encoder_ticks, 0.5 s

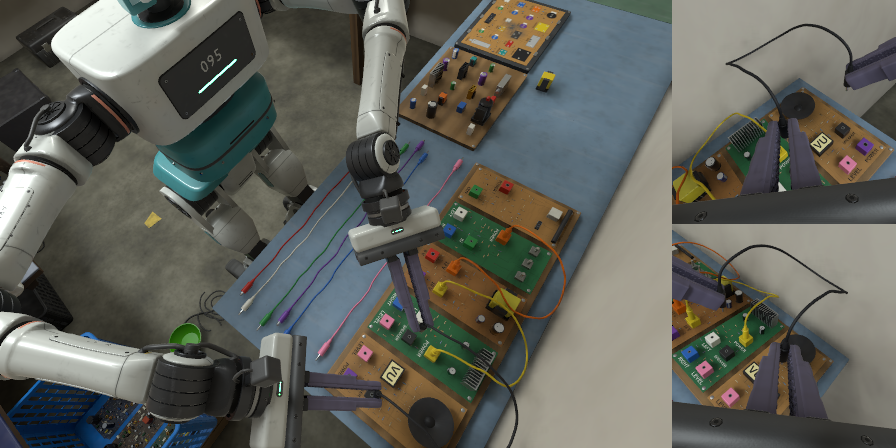R joints 100 61 -103 86 -72 35 -18, 668 -279 175, 66 45 -60, 57 -82 2, 10. L joints 103 1 -108 68 -109 35 48, 673 -147 177, 64 -47 -60, -60 -80 -2, 10. Torso joints 298. Base. Camera 681 -287 745, -34 32 -89, 81 58 -10
3188,2737,878,3027,1234,2441,1846,10,3219,2062,814,2819,807,2444,2597,10,298,0,0,2048

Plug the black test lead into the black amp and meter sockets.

3080,2753,847,3051,1240,2288,1805,0,3114,2070,782,2857,546,2406,2814,0,296,0,0,2048
